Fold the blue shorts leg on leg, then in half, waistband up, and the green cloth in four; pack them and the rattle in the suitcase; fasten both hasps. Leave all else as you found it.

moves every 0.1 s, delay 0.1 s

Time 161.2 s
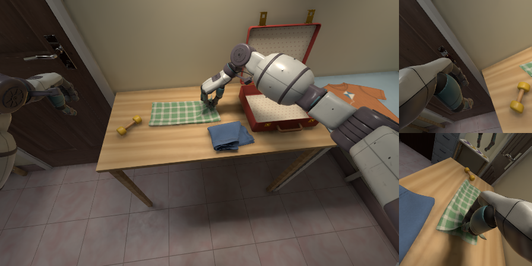C555 R513639390501600500400501490000t519552653i525568655m506562654e611590313 L385604352494598520530521407040t522473653i529412655m506412655e361614223 E494554

R496489500500500499500
R496489500500500498500
R496491500
R496493500
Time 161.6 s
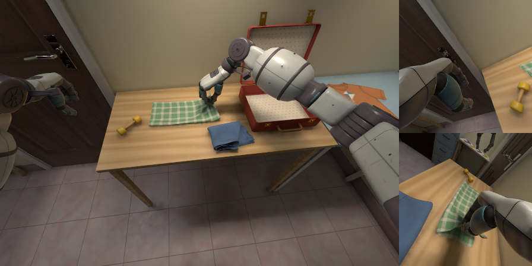C555 R512634390503600500401503490000t519552653i525568655m506562654e610588314 L385604352494598520530521407040t522473653i529412655m506412655e361614223 E494554

R497495500500500499500
R498496500
hold
R500500500
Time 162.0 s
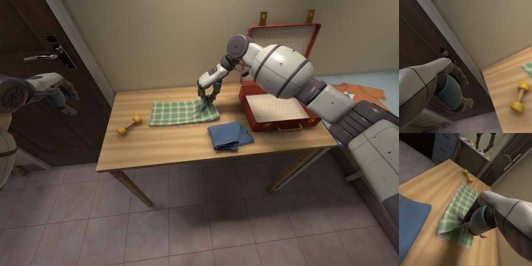C555 R511633390504600500401504490000t519552653i525568655m506562654e609587315 L385604352494598520530521407040t522473653i529412655m506412655e361614223 E494554

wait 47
R501502500
R502504500500500501500
R503506500
R503507500500500501500
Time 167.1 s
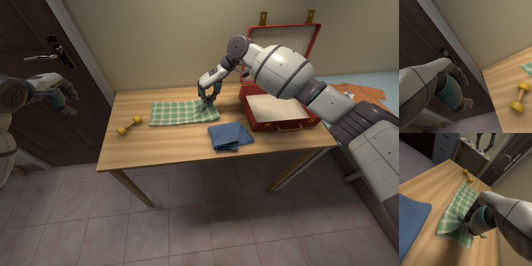C555 R512634390503600500401503490000t519552653i525568655m506562654e610588314 L385604352494598520530521407040t522473653i529412655m506412655e361614223 E494554

R503509500500500501500
R504510500500500501500
R504510500500500501500e503502497
R503510500500500502500e503502497
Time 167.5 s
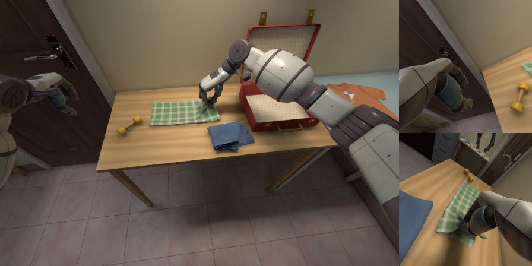C555 R513638390501600500401501490000t519552653i525568655m506562654e611589313 L385604352494598520530521407040t522473653i529412655m506412655e361614223 E494554

R503510500500500502500
R503510500500500502500
R502509500500500502500
R502509500500500502500
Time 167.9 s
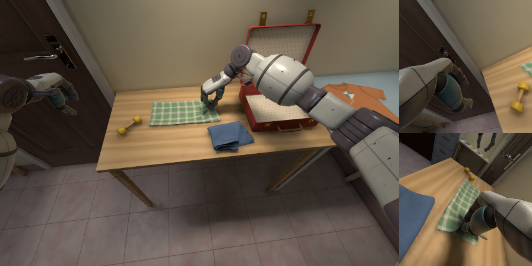C555 R514642390499600500401499490000t519552653i525568655m506562654e611591312 L385605352494598520530521407040t522473653i529412655m506412655e361614223 E494554

R501507500
R501505500500500501500
hold
hold
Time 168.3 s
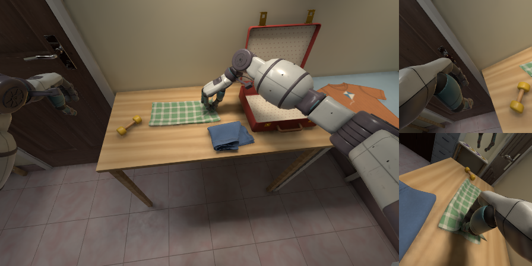C555 R514645390497600500401497490000t519552653i525568655m506562654e612593311 L385605352494598520530521407040t522473653i529412655m506412655e361614223 E494554

hold
R501500500
Rt505523489i503485493m500498497
R502500500t503496498i503506499m500514500
Rt502476500i503521500m500529501
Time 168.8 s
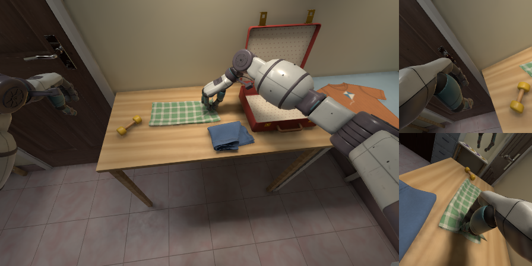C555 R515645390497600500401497490000t520551653i527568654m506563653e612593311 L385605352494598520530521407040t522473653i529412655m506412655e361614223 E494554

R502500500500500501500t502470501i503522501m500527502
Ri502520501m500518501
R502501500t500489500i501508500
Rt500498500m500502500
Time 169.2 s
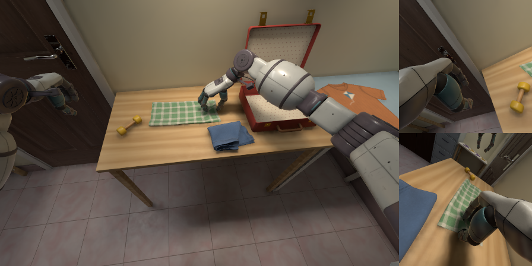C555 R515645390496600500401496490049t522523653i530592655m506593655e612593310 L385605352494598520530521407040t522473653i529412655m506412655e361614223 E494554

R502500500
hold
R502500500
R501500500499500501500
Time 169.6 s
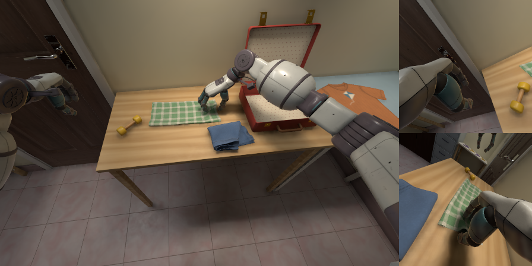C555 R516645390496600500401496490050t522523653i530593655m506594655e613593310 L385605352494598520530521407040t522473653i529412655m506412655e361614223 E494554

R501500500
R501500500
hold
hold
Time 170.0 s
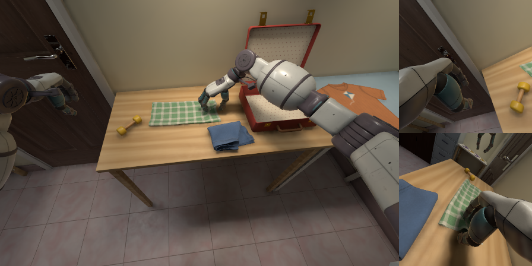C555 R517645390495600499401495490050t522523653i530593655m506594655e613593310 L385605352494598520530521407040t522473653i529412655m506412655e361614223 E494554

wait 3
R500501500
R500502500
R500503500
R500503500
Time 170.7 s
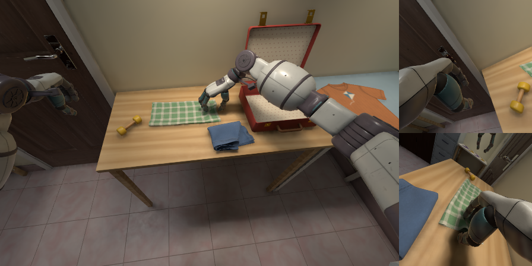C555 R517645390495600499401495490050t522523653i530593655m506594655e613593310 L385605352494598520530521407040t522473653i529412655m506412655e361614223 E494554

R500503500
R500504500500500499500
R500505500
R500505500
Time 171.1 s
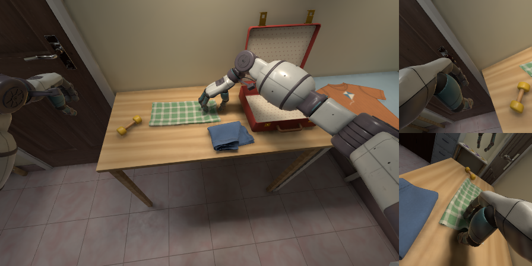C555 R517646391496600499401496490050t522523653i530593655m506594655e612593310 L385605352494598520530521407040t522473653i529412655m506412655e361614223 E494554

hold
Rt499499500
R500505500 L500500501
hold
Rt499502500i500498500m500498500
R500505500500500502500t500505500i500495500m500495500
R499505500m500495500
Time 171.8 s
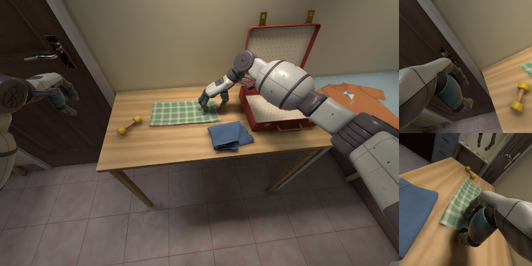C555 R517646391496600499401496490046t522523653i530590655m506590655e612593310 L385604353494598520530521407040t522473653i529412655m506412655e361614223 E494554

R498505500500500502500i500495500m500495500
R497505500500500503500t499505500i500495500m500495500
R496506499i500495500m500495500
R496506499t499507500i500495500m500494500
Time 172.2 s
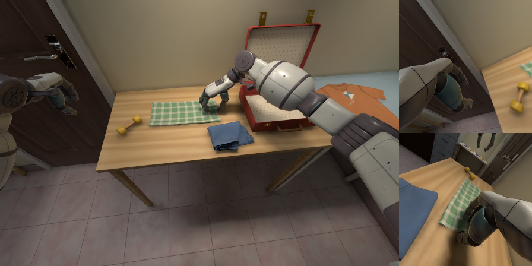C555 R516646391495600500401495490042t522522654i530584655m506585655e612594310 L385604353494598520530521407040t522473653i529412655m506412655e361614223 E494554

R496506500500500503500i500495500m500494500
R497506500t500509499i500495500m500494500
R497507499499500504500t500509499i500495500m500494500
R497507499499500506500i500495500m500494500
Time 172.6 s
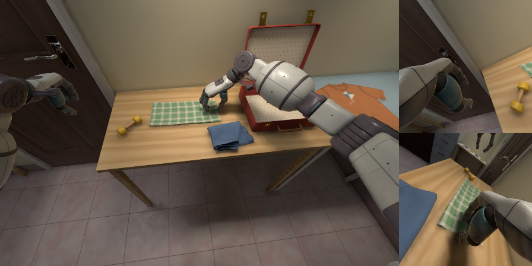C555 R515645391493600499401493491032t521525654i530578655m506577655e612594310 L385604353494598520530521407040t522473653i529412655m506412655e361614223 E494554

R497507500499500506500t500508500i500495500m500494500
R497507500499500506500t500508500i500495500m500494500
R496508499500499506500t500509500i500495500m500494500
R497509499500500506500t500510499i500495500m500494499
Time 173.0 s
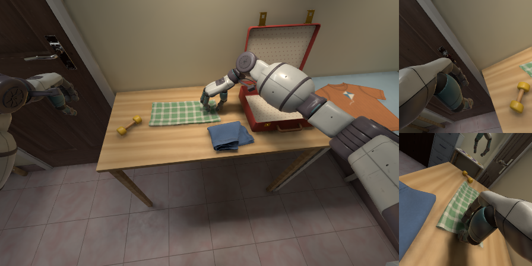C555 R514645391487599499401487490023t521528654i530572655m506570655e612596309 L385604353494598520530521407040t522473653i529412655m506412655e361614223 E494554

R496509499499500506500t500511499i500494500m500494500
R496509499499500506500t501511499i500494500m500495500
R497509500t501509500i500494500m500495500
Rt501507500i500494500
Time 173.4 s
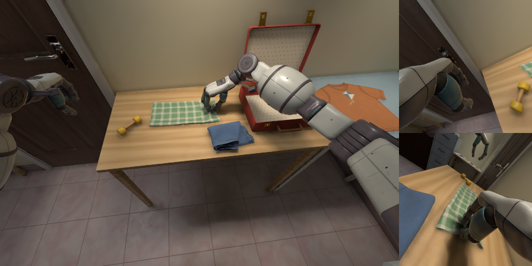C555 R513645391483598499402483491007t521537654i530565655m506563655e612597308 L385604353494598520530521407040t522473653i529412655m506412655e361614223 E494554

Rt500507500i500495499
Rt500508499m500499500
Rt500508500
Rt500508500
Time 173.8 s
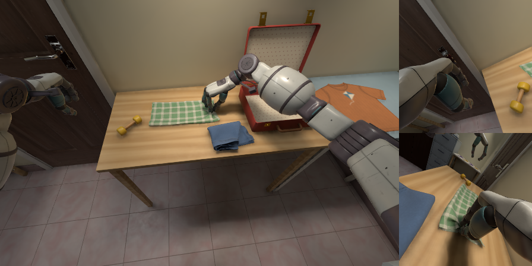C555 R513645391482598498402482491000t521542654i530561654m506561655e612598308 L385604353494598520530521407040t522473653i529412655m506412655e361614223 E494554

Rt500508499
Rt500510499
Rt501511497i500495498m500498499
Rt502524491i499486494m501494496
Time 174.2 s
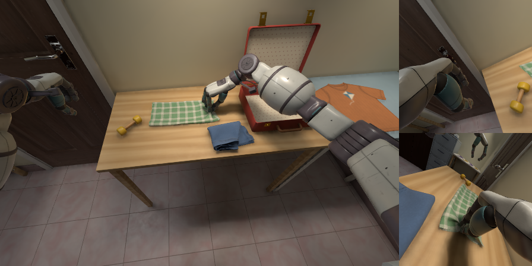C555 R513645391482598498402482491000t521546655i530562655m506560655e612598308 L385604353494598520530521407040t522473653i529412655m506412655e361614223 E494554

Rt504536484i498478490m501490494
Rt505540482i498477489m501489494
hold
Rm502490495
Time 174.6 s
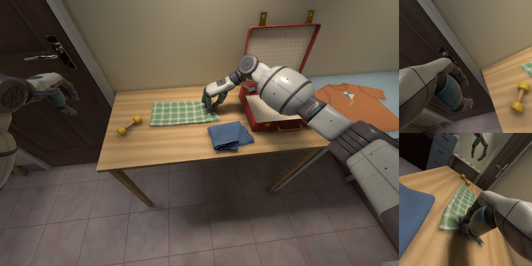C555 R513645391481598498402481491000t519549653i530560654m504559653e612598307 L385604353494598520530521407040t522473653i529412655m506412655e361614223 E494554

Rt507536484
hold
hold
R500504500
R500501500500500499500
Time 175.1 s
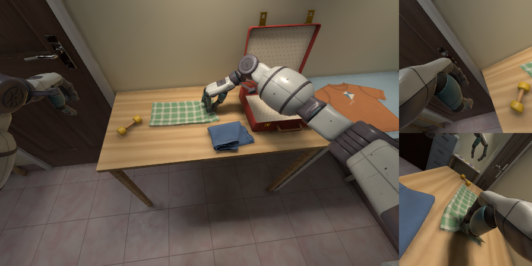C555 R513645390481598498402481491000t518549653i529560654m504559654e612598307 L385604353494598520530521407040t522473653i529412655m506412655e361614223 E494554

R500497500
R499493500500500499500e502493503
R499489500500500499500
R499488500500500498500
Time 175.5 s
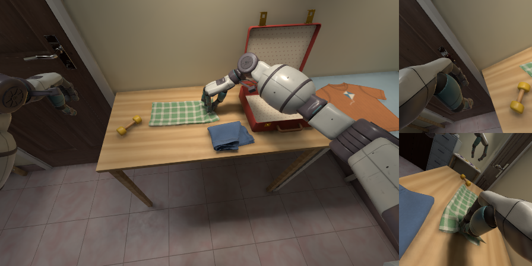C555 R512643390483599498402483491000t518549653i529560654m504559654e613596308 L385604352494598520530521407040t522473653i529412655m506412655e361614223 E494554

R498488500500500497500
R497488500500500497500
R496488500500500497500
R495488500500500497500
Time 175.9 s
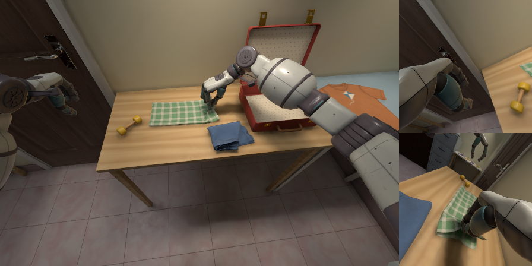C555 R512638390487599499401487491000t518549653i529560654m504559654e612593310 L385605352494598520530521407040t522473653i529412655m506412655e361614223 E494554

R493488500500500497500
R493489500500500497500
R494490500501500497500
R494491500501501497500
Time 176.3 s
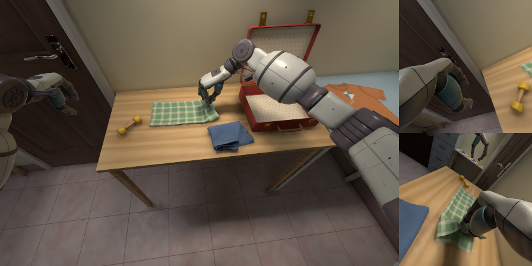C555 R509633390492600499401492491000t518550653i529560654m504559654e611590313 L385605352494598520530521407040t522473653i529412655m506412655e361614223 E494554

R494494500500501497500
R495495500
R497497500
hold
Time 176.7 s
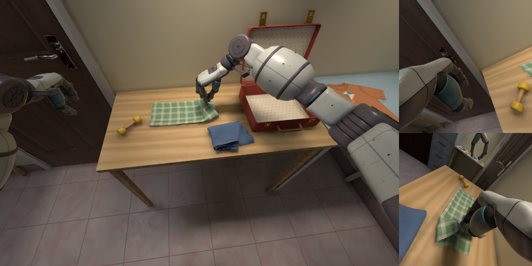C555 R507630390495600499401495491000t518550653i529560654m504559654e610589314 L385605352494598520530521407040t522473653i529412655m506412655e361614223 E494554

hold
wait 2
R501502500
R503504500
R504506500
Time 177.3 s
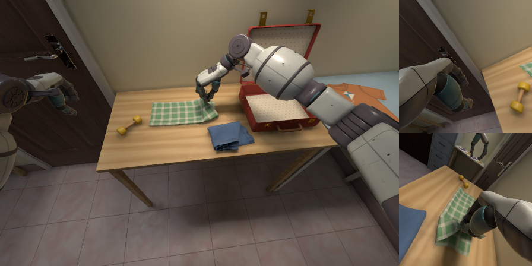C555 R508631390495600499401494491000t518550653i529560654m504559654e610589314 L385605352494598520530521407040t522473653i529412655m506412655e361614223 E494554

R505507500500499500500
R505508500
R506508500
R506510500
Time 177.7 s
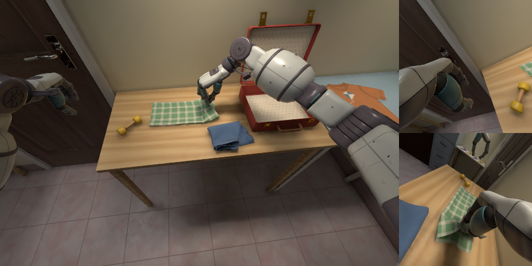C555 R510634390494600499401494491000t518550653i529560654m504559654e610590313 L385605352494598520530521407040t522473653i529412655m506412655e361614223 E494554

R506510500e504500498
R505511500
R505510500
R504511500
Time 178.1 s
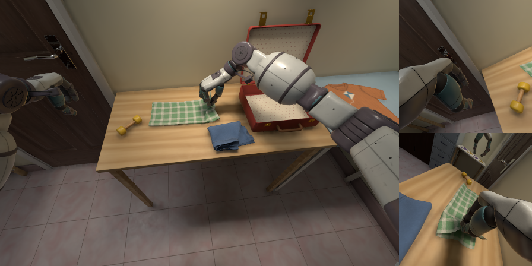C555 R512638390494600499401494491000t518550653i529560654m504559654e612591312 L385604352494598520530521407040t522473653i529412655m506412655e361614223 E494554

R503509500
R502509500
R502508499
R502507499
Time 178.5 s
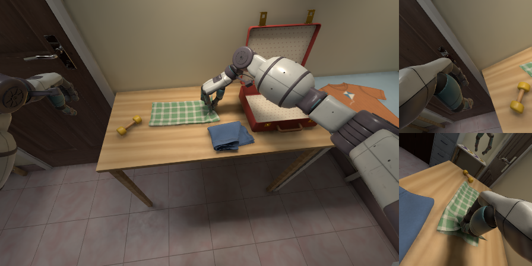C555 R513642390494600499401494491000t518550653i529560654m504559654e612593311 L385604352494598520530521407040t522473653i529412655m506412655e361614223 E494554

R502505500
R501503500
hold
hold
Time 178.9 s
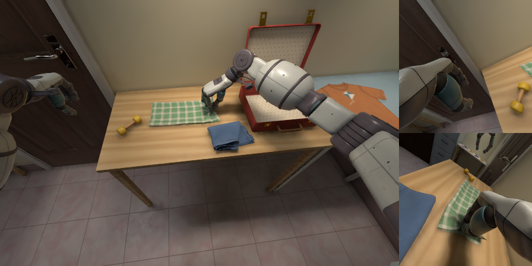C555 R514644390494600499401494491000t518550653i529560654m504559654e612593310 L385604352494598520530521407040t522473653i529412655m506412655e361614223 E494554

Rt507535484i499478489m503491494
R500501500500500499500t505520491i500495498m502501498
Rt503491500i500517502m501522502
R500500500t503471501i501534501m500532502
Rt503464501i500533500m501534501
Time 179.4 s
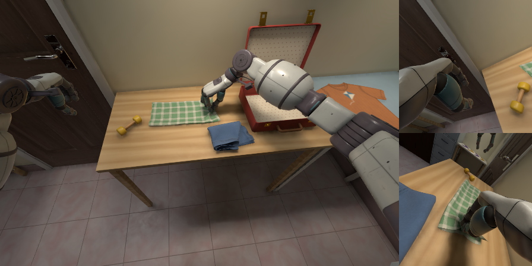C555 R514644390495600499401495491002t520548652i530569655m505572655e612593310 L385604352494598520530521407040t522473653i529412655m506412655e361614223 E494554

R500499500500500499500i500521498m501520499
Rt500489499i500510499m501509499
Rt500498500
Ri500502500
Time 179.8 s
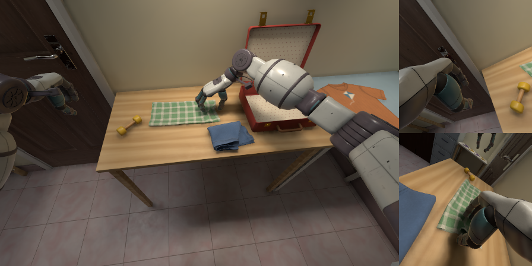C555 R514644390496600499401496491062t521516653i530598655m505599654e612593311 L385604352494598520530521407040t522473653i529412655m506412655e361614223 E494554

R500500500500500499500
hold
R500500500
hold
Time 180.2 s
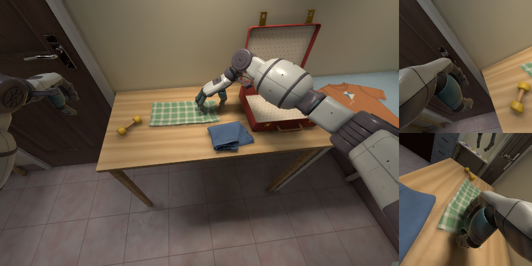C555 R514644390497600499400497491062t521516653i530599654m506599654e611592311 L385604352494598520530521407040t522473653i529412655m506412655e361614223 E494554

R500500500500500499500
hold
hold
hold
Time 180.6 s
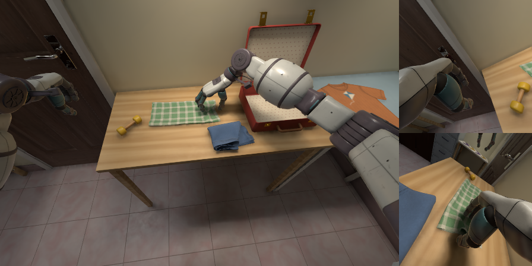C555 R514644390498600499400498491062t521516653i530599654m506599654e611592311 L385604352494598520530521407040t522473653i529412655m506412655e361614223 E494554

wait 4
R499501500
R498502500
R498503499
R498503499
R498503500
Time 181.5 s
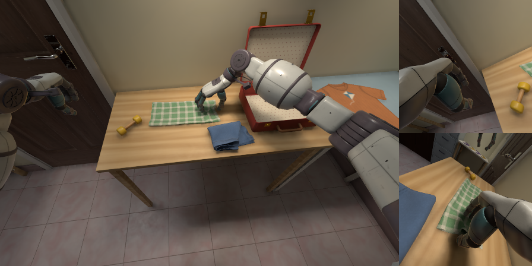C555 R513645390498600499400498491062t521516653i530599654m506599654e611593311 L385604352494598520530521407040t522473653i529412655m506412655e361614223 E494554

R498504500
R499504500500500499500
R500504500
R500505500
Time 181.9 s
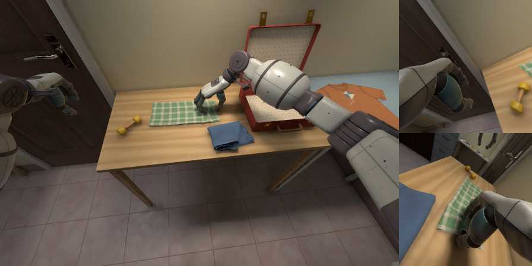C555 R513646390499600499400499491062t522516653i530599654m506599654e610593312 L385604352494598520530521407040t522473653i529412655m506412655e361614223 E494554

R500506500
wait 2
R499506500500500501500t500504500i500497500m500497500
R498506500t500505500i500495500m500495500
R497506499i500495500
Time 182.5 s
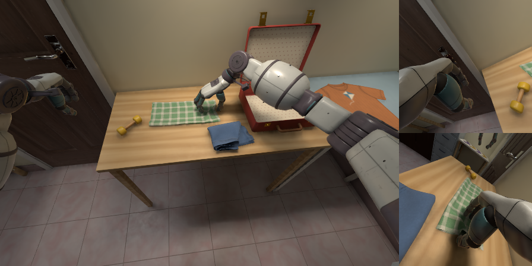C555 R512646390499600500400499491061t522516653i530597654m506597654e610593312 L385604353494598520530521407040t522473653i529412655m506412655e361614223 E494554

R496506499i500495500m500496500
R496506500i500495500m500496500
R496506500i500495500m500496500
R496506500t500501499i500496500m500496500
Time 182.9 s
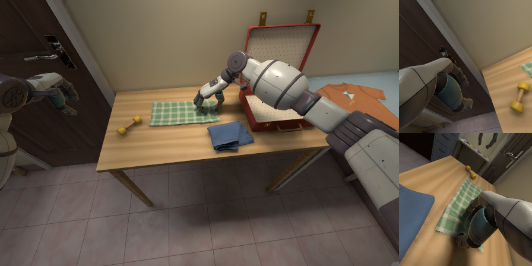C555 R511646390499600500400499491055t521515654i530591654m506591654e609593312 L385604353494598520530521407040t522473653i529412655m506412655e361614223 E494554

R496506499500500502500i500496500m500496500
R497506499t500501500i500496500m500496500
R497505500i500497500m500496500
R496506500i500496500m500496500
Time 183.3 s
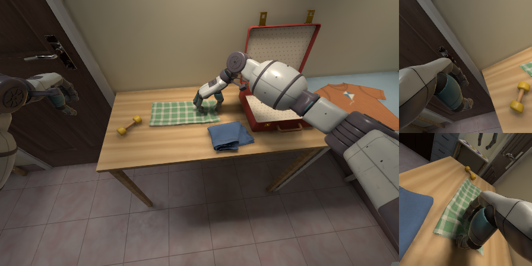C555 R509646390498600500400498491053t521513653i530586654m506586654e608594312 L385604353494598520530521407040t522473653i529412655m506412655e361614223 E494554

R496506500i500496500m500496500
R497506500m500496500
R497506500499500502500t500505500i500497501m500496501
R496506500i500497501m500496501
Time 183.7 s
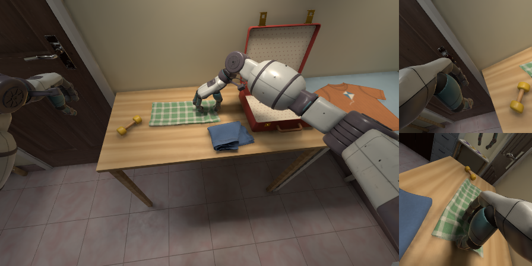C555 R508646390498600499400498491049t521511653i530580655m506580654e607594313 L385604353494598520530521407040t522473653i529412655m506412655e361614223 E494554

R496506499500500502500t500505500i500496500m500495500
R496506499i500495500m500495500
R496506500i500495500m500495500
R496506500i500495500m500495500
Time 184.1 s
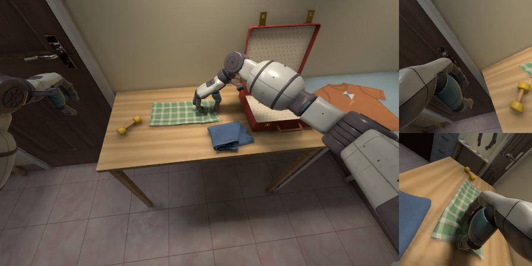C555 R507646390498600500400498490044t521510653i530575655m506575655e607594313 L385604353494598520530521407040t522473653i529412655m506412655e361614223 E494554

R496506499i500495500m500495500
R496506499500500502500i500495500m500495500
R496506500i500495500m500495500
Ri500495500m500495500
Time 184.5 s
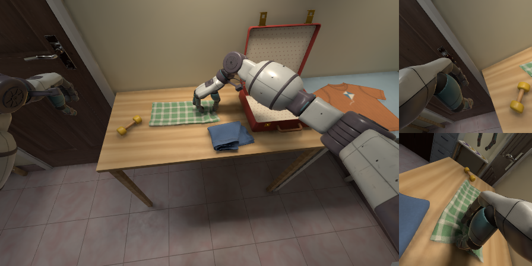C555 R505646389497600500400497491038t521510653i530569655m506568655e606595313 L385604353494598520530521407040t522473653i529412655m506412655e361614223 E494554

Ri500495500m500495500
Ri500495500m500495500
Ri500494499m500495500
Rt501522499i499491497m500496498
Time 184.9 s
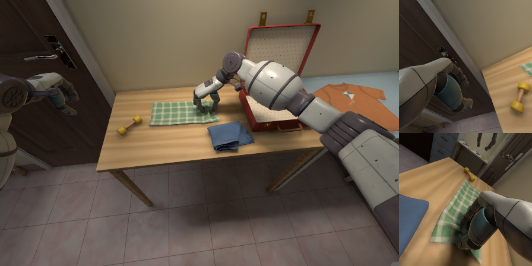C555 R505646389497600500401497490031t521511653i530563655m506562655e606595313 L385604353494598520530521407040t522473653i529412655m506412655e361614223 E494554

Rt502536495i499484493m501493496
Rt504547490i499479490m501489494
Rt503537490i499483492m501490496
hold
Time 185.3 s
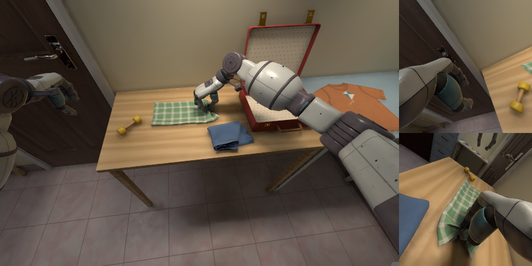C555 R505646389497600500400497490000t521535651i529554652m506553650e606595313 L385604352494598520530521407040t522473653i529412655m506412655e361614223 E494554

Rt503529491
Rt504529490
Rt504530490
hold
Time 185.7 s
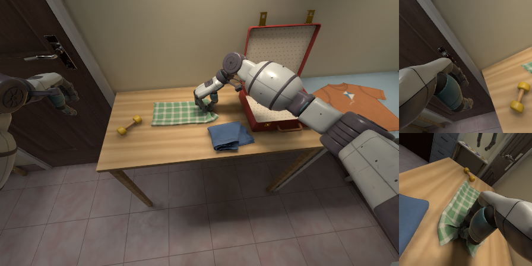C555 R505646389496600500401496490000t521537652i529555652m507552651e606595313 L385604353494598520530521407040t522473653i529412655m506412655e361614223 E494554

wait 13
R500502500
R499499500
R499496500500500500500e501495503
R498492500500500499500
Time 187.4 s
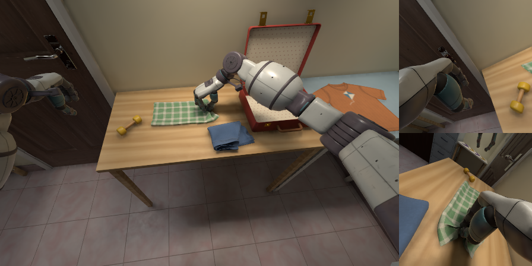C555 R505645389496600500401496490000t521537652i529555652m507553651e606594313 L385604352494598520530521407040t522473653i529412655m506412655e361614223 E494554

R498488500500500499500t504530489
R498487500500500499500
R497487501500500498500
R496487501500500497500
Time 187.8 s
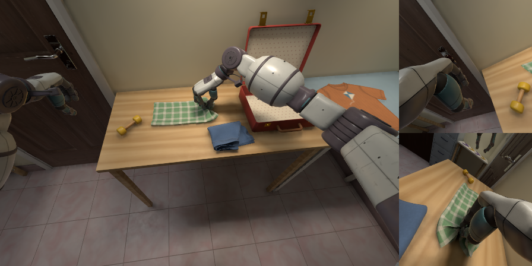C555 R504640389499600500400499490000t521538652i529555652m507553651e606591315 L385604352494598520530521407040t522473653i529412655m506412655e361614223 E494554

R495487500500500497500
R494487500500500497500
R494488499500500497500
R493488500
